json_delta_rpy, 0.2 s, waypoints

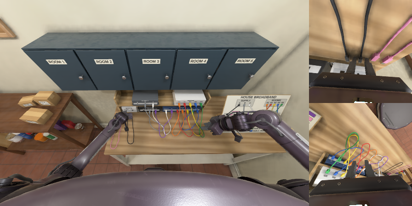R 404 -310 183, 32 32 -89, -70 72 0, 25. L 576 230 16, 56 11 -82, -19 98 0, 25. Base. Head 0 52. Camera 129 -2 769, 61 0 -79, 0 -100 0

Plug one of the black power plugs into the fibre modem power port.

{"right": {"position": {"x": -0.1, "y": 0.0, "z": 0.1}}, "left": {"position": {"x": -0.1, "y": -0.5, "z": -0.7}, "grip": 0.00}, "base": {"forward": 0.0, "left": -0.1, "turn_left": 0.0}}
